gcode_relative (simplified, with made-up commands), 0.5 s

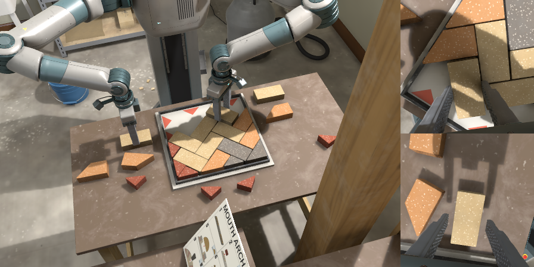R 472 -250 876, 0 0 -100, -100 -2 0, 72. L 470 85 883, 0 0 -100, 70 -72 0, 55. Base. Camera 1407 -165 1980, -61 10 -78, 24 97 -6

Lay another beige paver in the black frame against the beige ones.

T1 G91 G1 X0.0 Y-0.4 Z-11.3 A-0.1 B0.2 C0.0 S31.8
T2 G91 G1 X1.9 Y0.0 Z-5.5 A0.1 B0.2 C0.0 S68.4
